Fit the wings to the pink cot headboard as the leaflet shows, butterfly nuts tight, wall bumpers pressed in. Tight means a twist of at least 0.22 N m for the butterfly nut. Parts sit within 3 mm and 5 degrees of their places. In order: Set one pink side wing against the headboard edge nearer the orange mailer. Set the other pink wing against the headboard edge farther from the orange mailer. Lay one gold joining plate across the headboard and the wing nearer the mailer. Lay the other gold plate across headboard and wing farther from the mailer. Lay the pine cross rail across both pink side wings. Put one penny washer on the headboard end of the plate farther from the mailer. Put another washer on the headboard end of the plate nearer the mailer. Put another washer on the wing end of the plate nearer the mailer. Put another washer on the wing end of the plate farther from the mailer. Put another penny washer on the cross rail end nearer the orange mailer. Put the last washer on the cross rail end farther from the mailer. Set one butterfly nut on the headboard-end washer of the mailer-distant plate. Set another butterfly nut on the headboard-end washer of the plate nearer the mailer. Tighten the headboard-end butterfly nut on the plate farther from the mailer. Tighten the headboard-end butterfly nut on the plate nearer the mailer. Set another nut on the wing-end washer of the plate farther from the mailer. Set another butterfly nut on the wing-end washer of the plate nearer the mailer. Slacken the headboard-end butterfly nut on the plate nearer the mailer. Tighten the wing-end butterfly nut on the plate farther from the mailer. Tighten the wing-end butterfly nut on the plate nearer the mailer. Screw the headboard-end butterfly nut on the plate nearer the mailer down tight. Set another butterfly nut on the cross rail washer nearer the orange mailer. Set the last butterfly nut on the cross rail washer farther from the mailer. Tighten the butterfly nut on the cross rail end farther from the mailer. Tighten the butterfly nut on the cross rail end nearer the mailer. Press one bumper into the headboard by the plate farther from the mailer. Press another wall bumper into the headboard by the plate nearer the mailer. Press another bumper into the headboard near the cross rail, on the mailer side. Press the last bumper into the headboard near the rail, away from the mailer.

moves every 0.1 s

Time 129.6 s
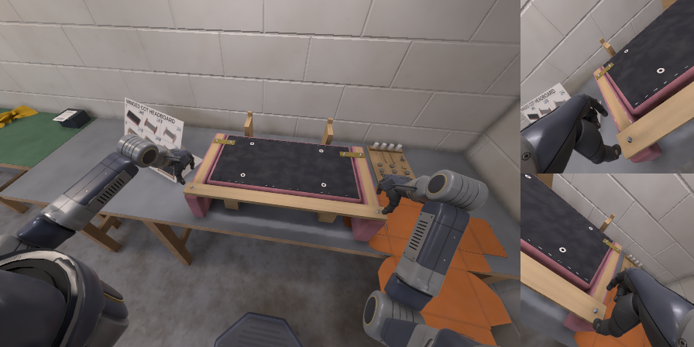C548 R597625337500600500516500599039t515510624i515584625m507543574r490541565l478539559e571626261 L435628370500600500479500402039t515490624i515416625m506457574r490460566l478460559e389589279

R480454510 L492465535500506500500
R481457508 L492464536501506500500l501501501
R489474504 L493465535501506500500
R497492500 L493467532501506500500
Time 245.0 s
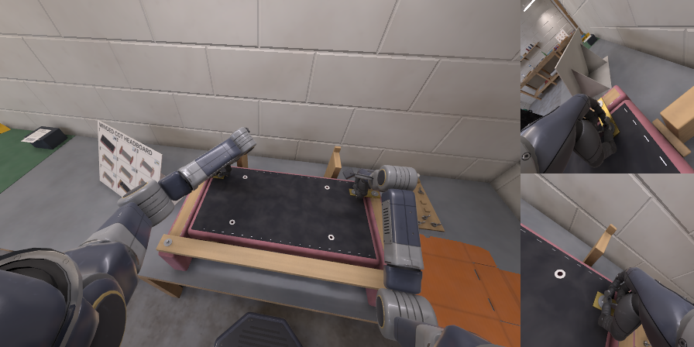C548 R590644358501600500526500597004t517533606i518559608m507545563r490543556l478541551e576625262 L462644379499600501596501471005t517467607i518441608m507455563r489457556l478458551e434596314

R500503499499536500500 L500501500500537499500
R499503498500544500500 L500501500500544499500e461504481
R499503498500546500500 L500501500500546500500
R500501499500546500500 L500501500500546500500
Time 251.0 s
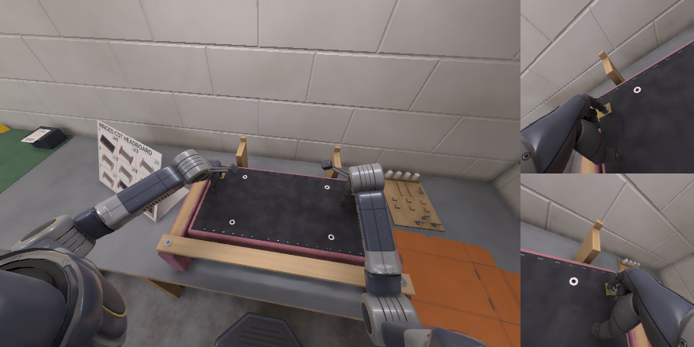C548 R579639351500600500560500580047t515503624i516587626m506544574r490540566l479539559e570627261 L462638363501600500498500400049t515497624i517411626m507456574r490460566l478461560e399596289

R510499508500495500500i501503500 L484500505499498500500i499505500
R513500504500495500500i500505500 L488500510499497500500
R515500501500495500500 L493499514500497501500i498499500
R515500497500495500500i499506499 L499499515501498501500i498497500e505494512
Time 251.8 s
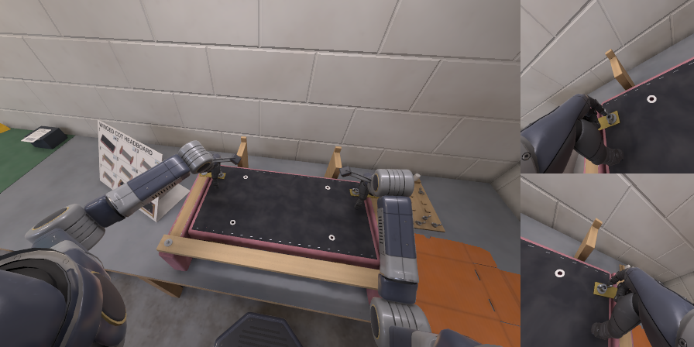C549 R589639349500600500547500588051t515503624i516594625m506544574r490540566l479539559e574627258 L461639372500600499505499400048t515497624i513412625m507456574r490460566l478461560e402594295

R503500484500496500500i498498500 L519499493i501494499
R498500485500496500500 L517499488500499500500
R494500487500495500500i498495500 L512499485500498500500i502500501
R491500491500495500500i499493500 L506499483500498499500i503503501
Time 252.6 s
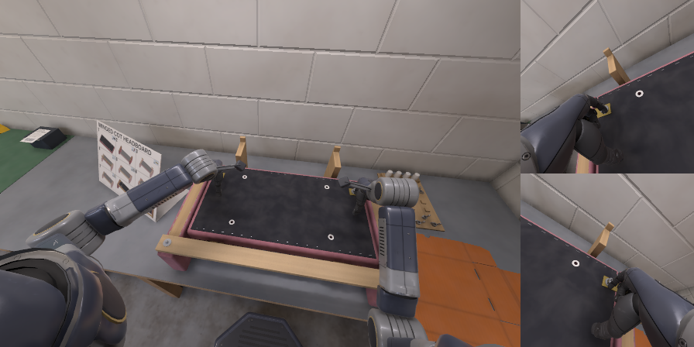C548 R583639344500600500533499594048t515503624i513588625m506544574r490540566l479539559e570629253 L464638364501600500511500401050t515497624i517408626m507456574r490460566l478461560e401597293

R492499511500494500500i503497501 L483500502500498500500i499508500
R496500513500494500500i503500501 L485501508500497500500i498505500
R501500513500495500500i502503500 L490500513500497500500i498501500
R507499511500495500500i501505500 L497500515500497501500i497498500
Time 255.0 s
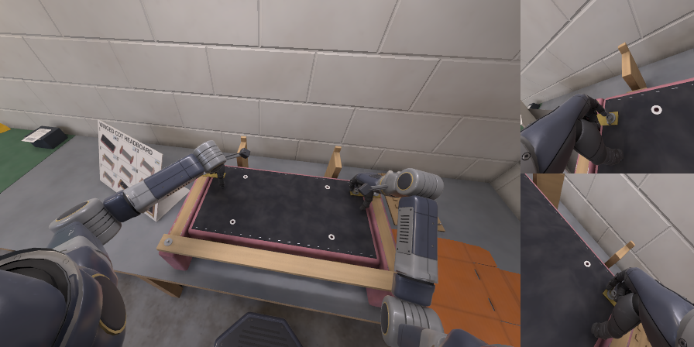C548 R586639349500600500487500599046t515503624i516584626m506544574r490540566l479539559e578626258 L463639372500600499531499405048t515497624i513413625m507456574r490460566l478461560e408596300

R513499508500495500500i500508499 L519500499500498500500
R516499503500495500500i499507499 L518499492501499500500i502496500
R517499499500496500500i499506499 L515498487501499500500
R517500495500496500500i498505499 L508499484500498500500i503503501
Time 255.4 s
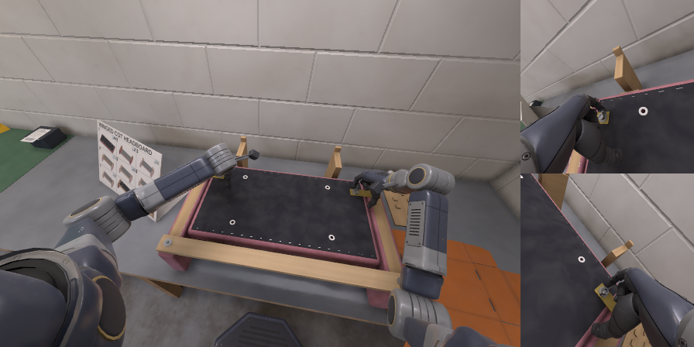C549 R593639351500600500479500598050t515503624i517593625m506544574r490540566l479539559e582623260 L470639369500600500534500406053t515497624i514402624m507456574r490460566l478461560e412597302

R515500492501495500500 L502499483i503506501e498501497
R512500489501496500500i497500500 L496499485500498500500i502508501e494500495
R508499487500496500500i498497501 L490500488500498500500i500509501
R504499486500495500500i498495501 L486500493500498500500i499510501
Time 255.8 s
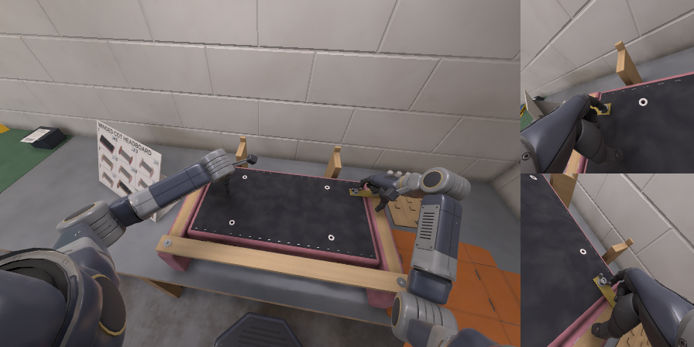C549 R597639346500600500471499596053t515503624i514597624m506544574r490540566l479539559e583623259 L467639364500600500537500407050t515497624i518408625m507456574r490460566l478461560e410598299

R499499487500495500500i499493501 L483499499500498500500i498508501
R494500489500495500500i500492501 L483500505500497500500
R490500491500495500500i501491501 L486500510500497500500i497500500
R487500495499495500500 L492500513500497500500i497497500
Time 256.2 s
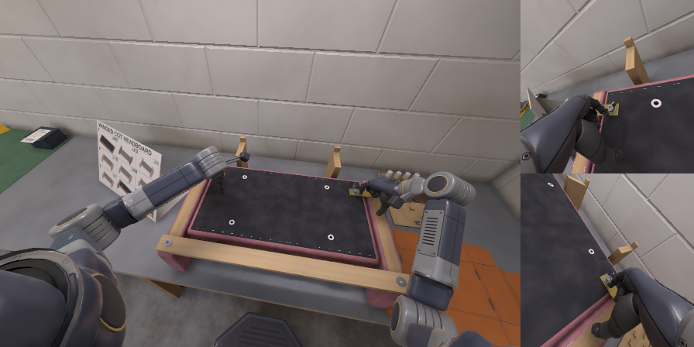C548 R595639343500600501465499594049t515503624i513591625m506544574r490540566l479539559e582624257 L462639367500600500540500408046t515497624i516417626m507456574r490460566l478461560e407598298

R486500499499495500500i503493501 L499500515500497500500i498495500
R485500503500494500500i503496501 L505500514500497500500i498493499
R486500506500494500500i503499501 L509500512i499491499
R490501505i503503501 L508500508i501490499
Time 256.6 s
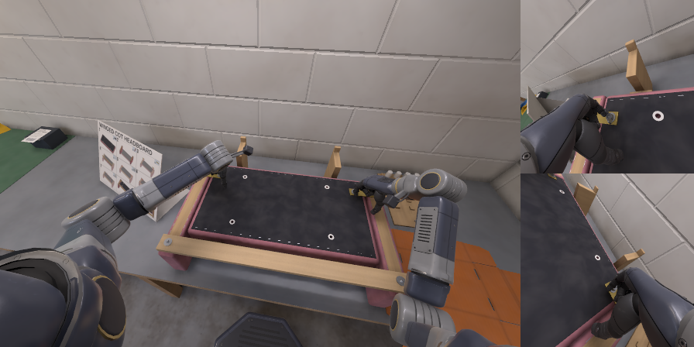C548 R590639345500600501458500591045t515503624i515582626m506544574r490540566l479539559e582624258 L464639373500600500543500410048t515497624i512412625m507456574r490460566l478461560e412597302

Ri502506500 L505500503500500500500i502492499
Ri501508500 Li503495500
Ri500509499 Li503497500
Ri500510499 Li503499500
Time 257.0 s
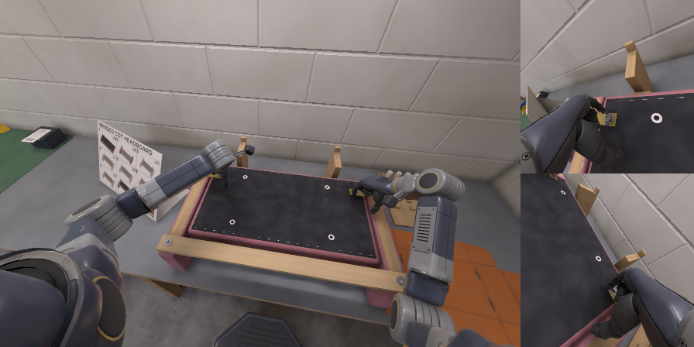C548 R590639345500600500458500591047t515503624i517585626m506544574r490540566l479539559e582624258 L465639373500600499544499410051t515497624i514406625m507456574r490460566l478461560e413597303

Ri499510498 L501499500i503501500
R499499501i499510498 Li503502501e499496502
Li503502501
Ri498508499 Li502503501
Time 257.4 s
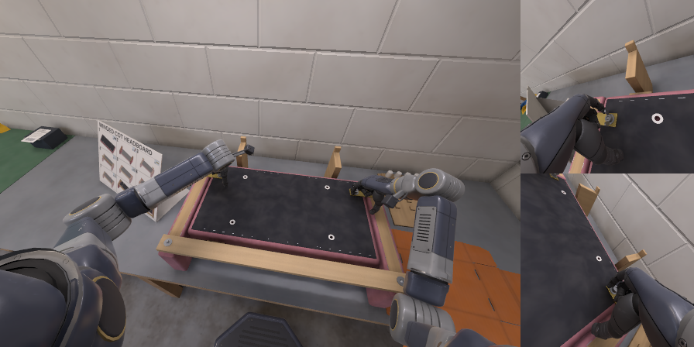C548 R590640344500600500458500591049t515503624i516590625m506544574r490540566l479539559e582624258 L465639373500600499544500410051t515497624i515407625m507456574r490460566l478461560e412596303

Ri498507499
Ri498507499 Li501503500
Li501504500
R500496501t501502498i499500496 L502496499t500498498i500505496
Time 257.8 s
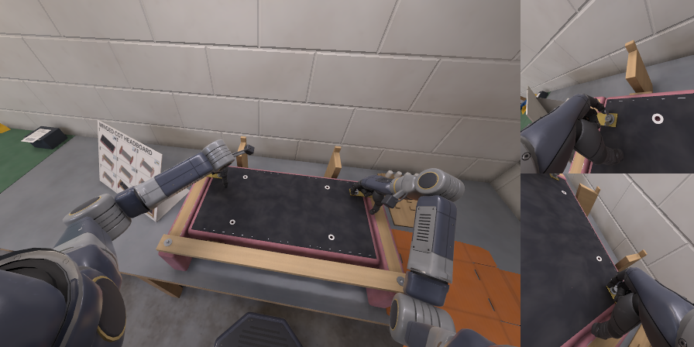C548 R590639344500600500457500590049t515503624i516591625m506544574r490540566l479539559e582624258 L465639373500600499544500410050t515497624i515408625m507456574r490460566l478461560e412596303

R500487501t501504498i500498500 L502487499t500496498i500504500
R500481501501499500500t501507500i500494500m500500499r500500499l500500499 L502482500t500493500i500507501m500500499r500500499l501500499
R500488501500497500500t500511500i500488501m500500497r500500497l501501498 L502487500501498500500t500488500i501512502m500500497r500500497l501500497
R500496502500495500500l501501497 L500495500500495500500i501511500
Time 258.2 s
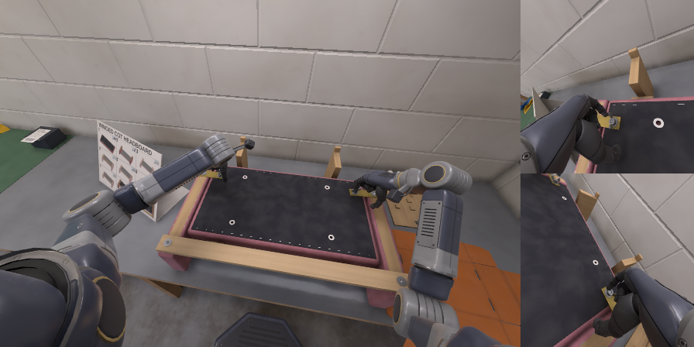C548 R590634345500600500455500589035t516512623i515581625m507544572r490540564l479539558e584622260 L465634373500600500546500411035t515487624i515419625m507456572r490460564l479461558e412594304

R500500503500492500500t500496497i500501493m500500502r500500501l500500501 L499499500500494500500t500506499i500495498m500501500r500500499l500500499
R499501504500491500500t500495493i500505492 L498501501500493500500t500507495i499495492m500500503r500500503l500500502
R499502505500490500500i500505492 L498503502500491500500t500505493i499495492r500500503
R499503506500488500500t500502491i500499492 L498503502500490500500t500496488i500506485
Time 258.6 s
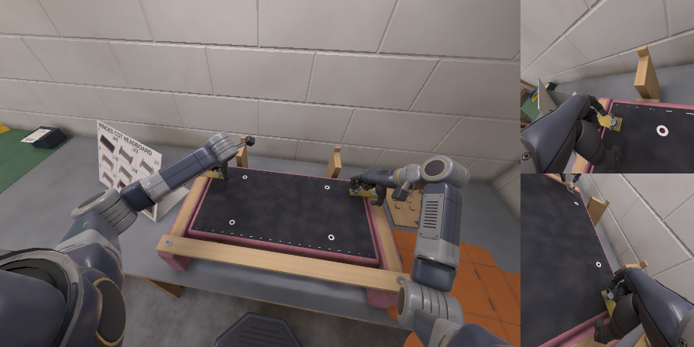C549 R590635348500600500442500581039t515509617i515583616m506544574r490540566l478539559e587620263 L464635374500600499556500417040t515491618i515416617m507456574r490460566l479461559e415595306

R500504506500487500500t500505491i500496493 L498504501500489500500i500503493
R500504506500487500500t500505492i500496493e510489510 L498504501500488500500t501495491i501504492e509499506
R499503506501486500500t500506494i500496496 L498504502500488500500t501494494i501504497e510498507
R500503507501485500500i501496498 L497503502500488500500e511499507
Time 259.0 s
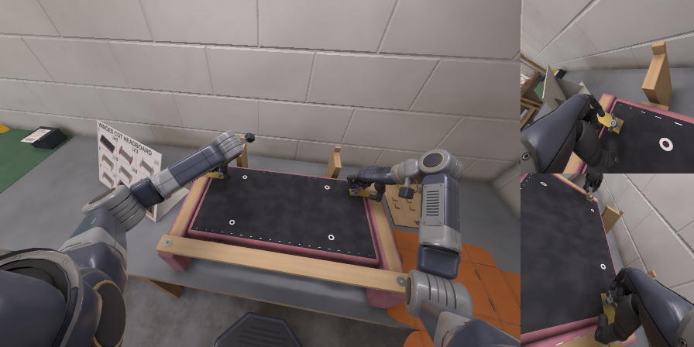C549 R590637351500600500426500567029t516516608i516578608m506544575r490540566l478539559e590615268 L463637375501600499570499429029t516483607i516423608m507456575r490460566l479461560e419595308

R499503507500485500500t501504498i501496499 L497503502500487500500t500496498i500504499
R499503508500484500500t501505499i501495499 L497503502500486500500t500495500i500505500
R499502508500484500500t501505500i501495500 L497502502500486500500
R499501508500483500500i500495500 L498501502500486501500i501505500
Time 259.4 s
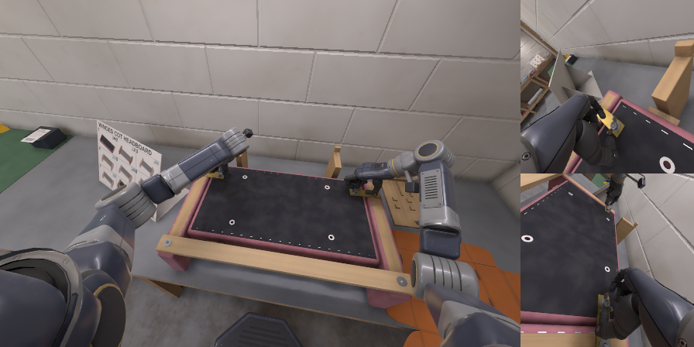C549 R589638355500600500411500546021t517522606i517572607m506544575r490540566l478539559e593608275 L462638377500600499584499446021t516478607i517428608m507456575r490460566l479461560e424595311

R498499508500482500500i500495500 L497500502501485501500t501498500i501505500
R498500507500485500500t500507500i500495500 L497501502501486500500t501493500i500505500
R499506503500492500500t500505500i500498500 L498506501t501497500i500501500
R499511500t500500499i500497499m500500499 L499510499500498500500t500499499i501504499m500500498r500500499l500500499
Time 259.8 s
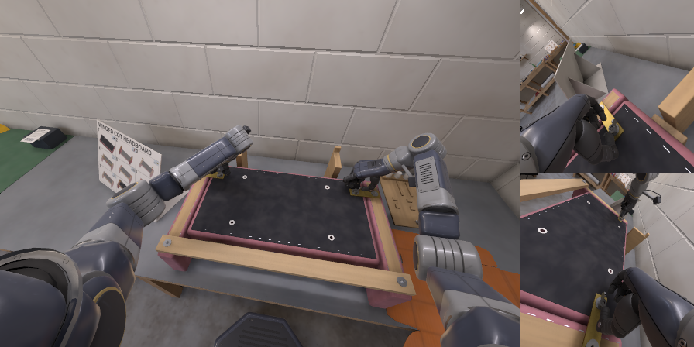C549 R589641358500600500405500530013t517527607i517567607m507544575r490540566l478539559e593601282 L461641378500600500591500460014t517474607i517433608m507456575r490460566l479461560e429595312

R499510499t501500499i501496500m500499500 L499510498t500499499i500505500m499500500r500500501l501500500
R500507498t500498500i500499500 L500508499t500498500r500500501l501500500
R500503499t500503499i500497499m500500499r500500499l501500499 L500504499t500496500m500500501r500500501l500500501
R500501499t500507498i501493497m500500497r500500497l501500497 Lt500496500i500501500
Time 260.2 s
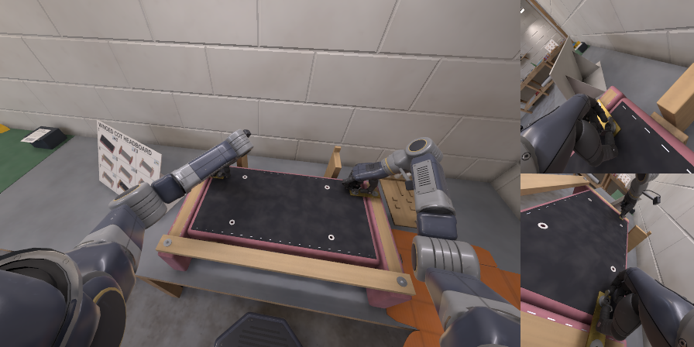C549 R589643358500600500405500530012t517527606i518564607m507543574r490540565l479539559e593602282 L461643378500600500592500460010t517471606i518437608m506456574r490460567l479461560e430597312

Rt501510497i502491497 Lt500499499i500503499r500500499l500500499
Rm500500497r500500497 Lt500501500i500501500l501500500
Rt500506498i501493498m500500497r500500497l501501498 Lt501500500i500501500
Rt500506499m500500497l501501498 L500499499500501500500t501500500i500499500
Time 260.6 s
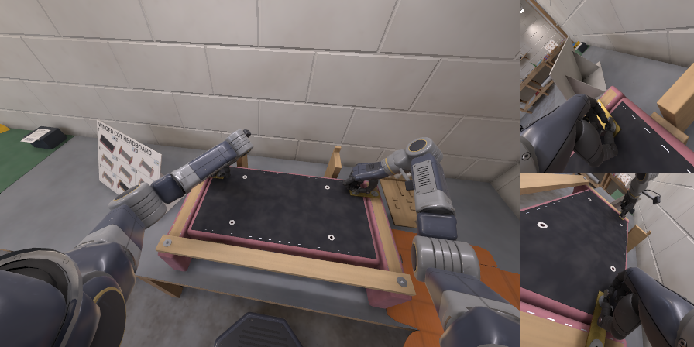C549 R589643358500600500405500530004t518533605i518560606m507543570r490540561l479540556e593602282 L461643378500600500591500460009t518471606i518438608m506456574r490460566l479461560e430597311

R499499498500515500500i501493497m500500497r500500497l500501498 L499499499500514500500t500499500i500499500e488497497
R500500498500537500500i501494498m500500497r500500497l500500498 L499499500500532500500t500498500
R501500498500550500500t501502499i501496499m500500497l500500498 L498499500500541500500
R500501498500553500500i500497499m500500497r500501498l500500498 L499500499500543499500e463499480
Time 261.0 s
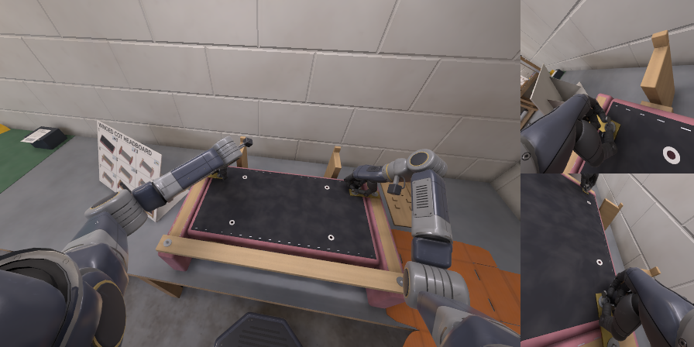C549 R590644358500600499436500577003t517533606i519560607m507543566r491540559l479540553e590613272 L461644378500600499562500421007t518469606i518437608m506456574r490460566l479461560e420597307

R500500498500553500500t502500500i500498500m500501498l500501499 L499500499500544499500
R501500498500553500500t501499500i500499500m500501500r499502500l500501500 L500500500500544500500
R502500498501553500500m500500502r499501501l500500502 L500500501500544500500t498500500e472491481
R501500498501552500500t500499500m500500503r499500503 L500500500500544499500i500501500
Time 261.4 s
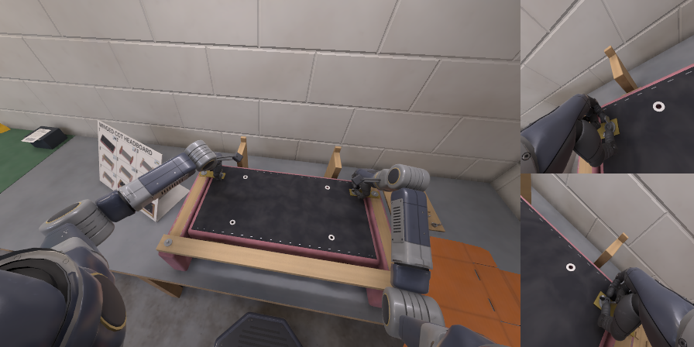C548 R590644357500600500511500599004t518532606i518560607m507544566r490542559l478541553e580624262 L461644379500600499499499400008t519469606i518436608m506456574r490460566l479461560e406595298

R500500497500552500500t500499501i500502501m500499507r500499506l501499505 L500500500500542499500
R500501497499553500500i499504501m500500506r500499504l500499503 L500500501501539499500t497500500
R501501498499553499500m500500506 L501500501501538500500i500502499
R500500499500553499500r500500502l500500502e491488529 L501500500500537500500t496499500
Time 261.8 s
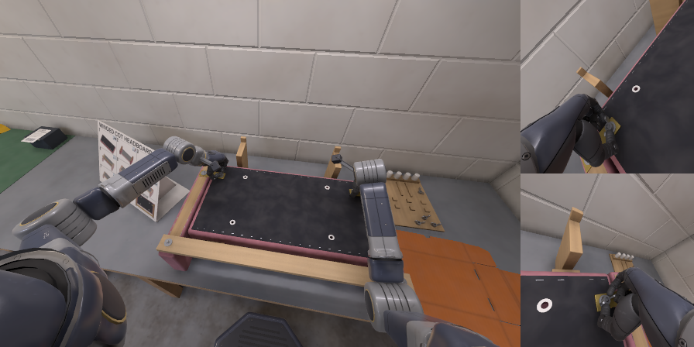C548 R590644357500600500579500561007t517532607i518564608m507544573r490540563l478539557e572624266 L461644379500600500443500418009t520469606i517436608m506456574r490460566l479461560e400590296

R499499499500553500500 L501500501500537500500t495499500
R500499498500553500500r500500502 L502500500500538500500i500503499
R500499498500552500500i500499499r500500502l500500501 L502500500500538500500t493499500
R499499499500552500500 L503500500500538500500i501504499
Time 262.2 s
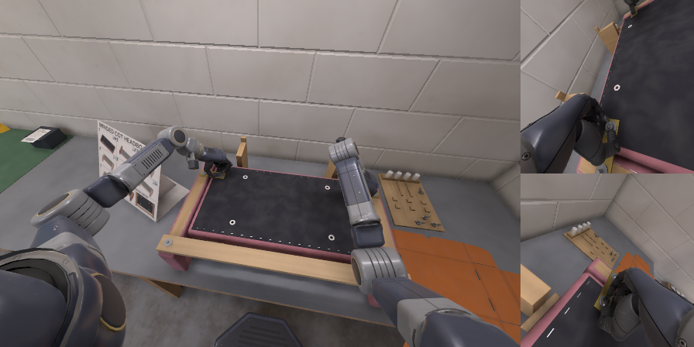C549 R590644357500600501599500485008t517531607i518564608m507544574r490540566l478540559e567615282 L462644380500600500408500460009t523470607i517436609m506456574r490460566l479461560e404589301

R499499499500550500500 L503500499500528499500i501504498e518492520
R499499499500546500500t502501499i500498499 L502500498500513499500t490498499
R499499498500537500500
R499499498500519500500 Lt488498498i501504497
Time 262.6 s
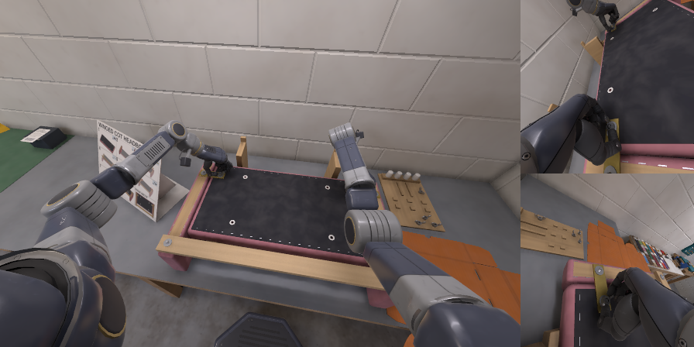C549 R589644356500600500572500430008t517531606i518564608m507544574r490540566l478540559e562599297 L462643380501600500403501475009t525470607i517436609m506456574r490460566l479461560e408587305

Lt487498498
Ri500497499 Lt486498498i501505497
Lt485497498
R501499498500494500500t501497500i500501499 Lt484497498i501505497
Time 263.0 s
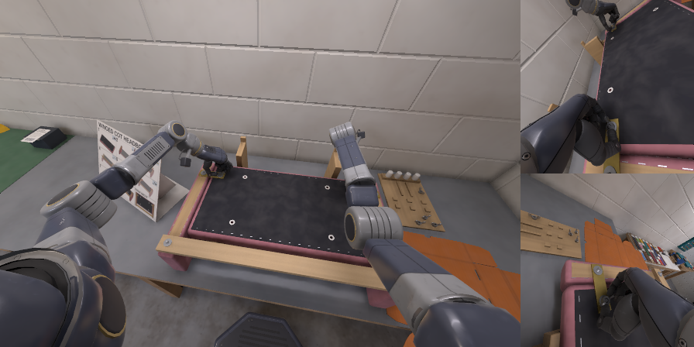C549 R589643356500600500572500430008t518531606i518563608m507544574r490540566l478540559e561597298 L462643380501600500403501475009t524470607i517436609m506456574r490460566l479461560e408587305

R501499498500481500500i500502498 Li501505496
R501496498500472500500t499494500i499505499 Lt484497497i501506496
R501491498500471500500i499505500 Lt484497497
R502488499500470500500 Lt484497497
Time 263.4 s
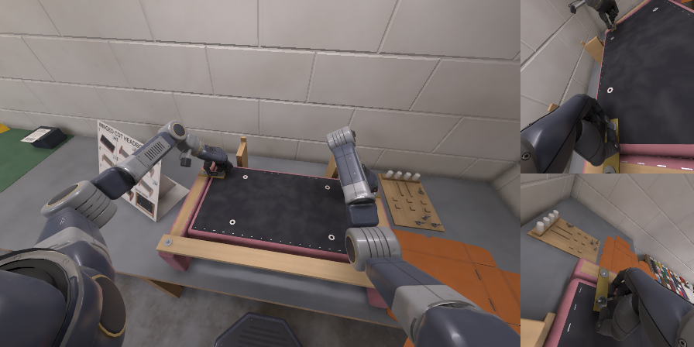C549 R589641356500600500593500464016t517525606i517568607m507544574r490540566l478540559e563607291 L462643380501600500403501475009t522469607i517436609m506456574r490460566l479461560e408587305

R502489500500464500500i500502501e515521477 Lt484497497
R502491500500457500500 Li502507495
R502495499500452501500 Lt484497497
R501497499500450501500 Lt483496497
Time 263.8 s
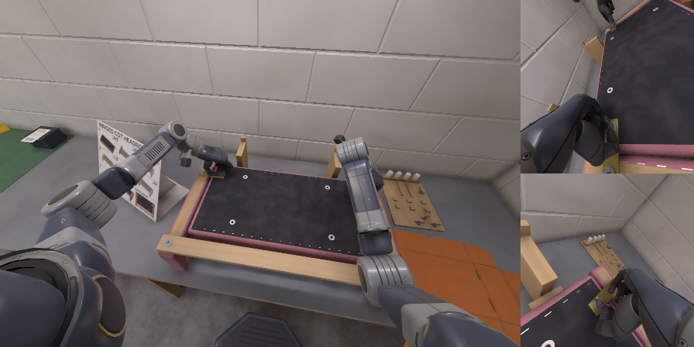C549 R590637357499600500595501531017t517525606i517569608m507544574r490540566l478540559e570617278 L462643380501600500403501475009t522470606i517436608m506456574r490460566l479461560e408587305

R501498500500450500500 Li502508495
R501498500500450500500
R501499500501450500500 Lt486496496i502508495
R502499500501450500500
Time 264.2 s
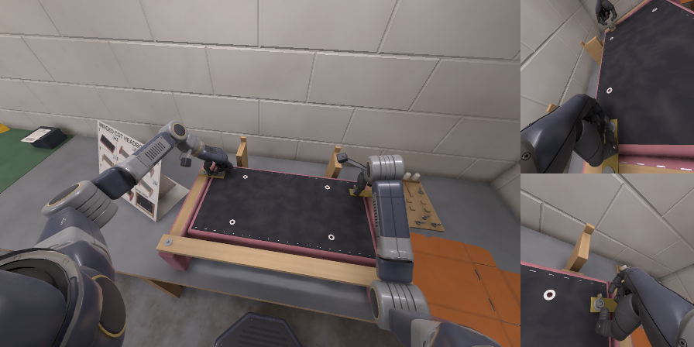C548 R590637357500600500547500588017t517525606i517569608m507544574r490540566l478540559e575623266 L462644380501600500403501475009t519470606i518436608m506456574r490460566l479461560e408587305

R502499500500450500500 Lt485496496
R502499500500458500500e519493499 Li502509494
R502499499501477500500
R501499499
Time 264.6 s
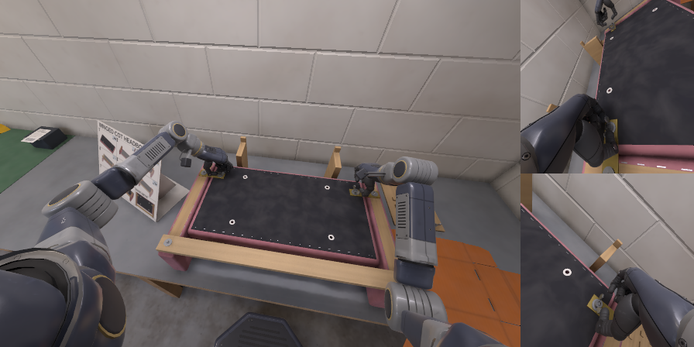C548 R590636357501600501499499600017t517525606i517569608m507544574r490540566l478540559e581622264 L462644380501600500403501475009t519470606i518436608m506456574r490460566l479461560e408587305

Lt485496497
Li502509494
hold
Li502510494
R500501499
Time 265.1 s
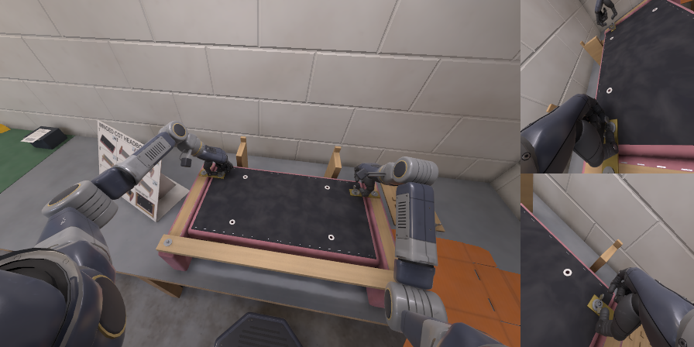C548 R590637357500600501500499600017t517525606i517569608m507544574r490540566l478540559e581622264 L462644380501600500403501475009t519470606i518436608m506456574r490460566l479461560e408587305

hold
R500501499 L501499499
hold
Li502510494
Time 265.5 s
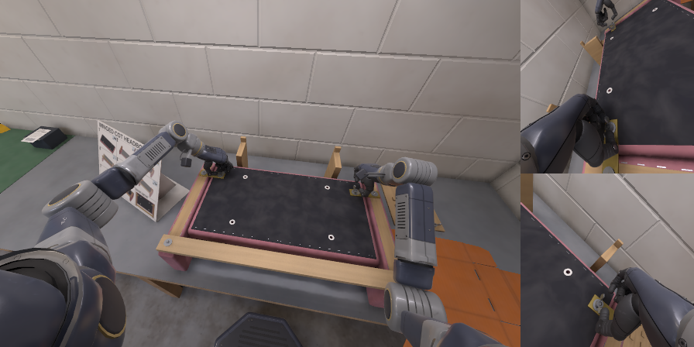C548 R590637357500600501500499600017t517525606i517569608m507544574r490540566l478540559e581622264 L462644380501600500403501475009t519470606i518437608m506456574r490460566l479461560e408587305

R501500499500499500500t500502500i500498500
R501502500499487500500i500498499r500500499 Li502511494
R501505500499471501500t500501500i500498500r500499500
R501504499500463501500i500499500 Li502511493
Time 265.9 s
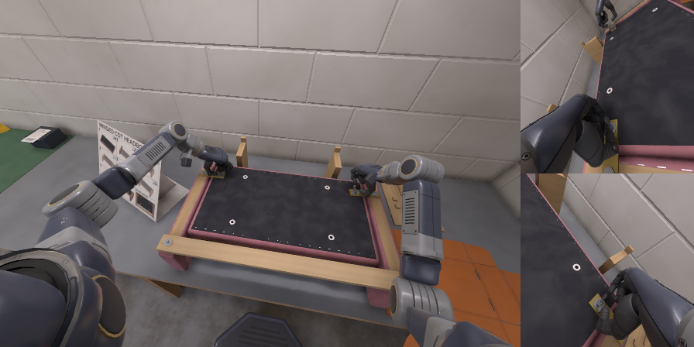C548 R590638358500600499478501597014t517526606i517568607m507544574r490540566l478539559e584620266 L462644380501600500403501475009t519470606i518437608m506456574r490460566l479461560e408587305

R501501499500462500500t500503499i501496499m500500498r500500499l501500499
R499499500500462500500t500504500i500495500m499500500r500501500l501500500
R499499500500461501500t500504500i500496500
R499499500501461501500t500503501m500500501r500500501
